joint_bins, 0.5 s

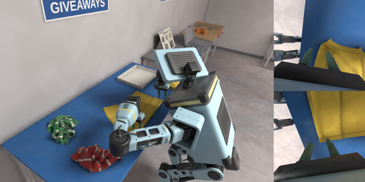R joints 129 56 -92 133 104 -92 -13, 352 -218 855, -19 0 -98, 98 1 -19, 45. L joints 122 55 -85 132 103 -96 -12, 350 217 855, -20 0 -98, 98 1 -20, 45. Torso joints 308. Base. Camera 0 958 1694, 38 -74 -56, -86 -50 8

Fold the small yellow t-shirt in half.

151 126 139 119 146 116 125 105 145 121 143 117 142 114 127 103 128 128 128 128
